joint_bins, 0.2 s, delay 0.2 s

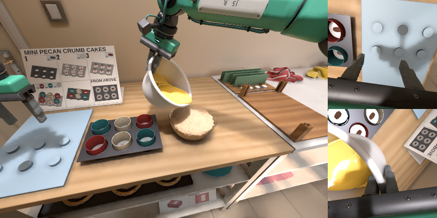R joints 126 19 -100 85 -57 72 -90, 597 36 1084, 16 35 -92, 41 83 39, 12. L joints 138 74 -110 119 115 -107 52, 419 386 1008, 0 0 -100, -8 100 0, 71. Torso joints 453. Base. Head -1 38. Camera 141 0 1256, 79 -2 -62, -2 -100 0

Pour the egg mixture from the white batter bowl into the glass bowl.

127 139 131 140 125 116 130 0 128 128 128 128 128 128 128 163 128 128 128 128 128 128
